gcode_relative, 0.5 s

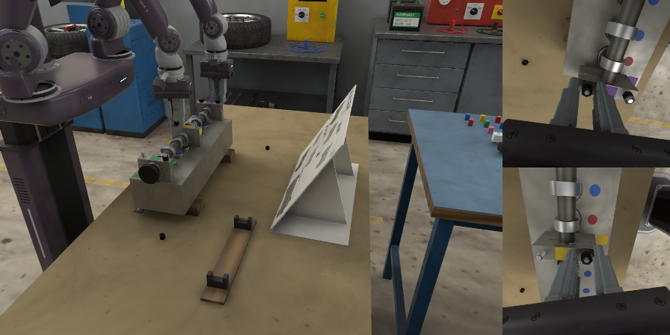R 351 -7 193, 0 0 -100, -97 -24 0, 22. L 411 192 195, 0 0 -100, -100 -4 0, 22. Base. Camera 807 -970 627, -21 85 -49, 97 24 0

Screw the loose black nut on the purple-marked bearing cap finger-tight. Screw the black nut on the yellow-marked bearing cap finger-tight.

T1 G91 G1 X0.4 Y0.0 Z-0.5 A-0.3 B0.3 C60.9 S22.1
T2 G91 G1 X-0.7 Y0.5 Z0.3 A0.1 B-0.2 C60.9 S22.1
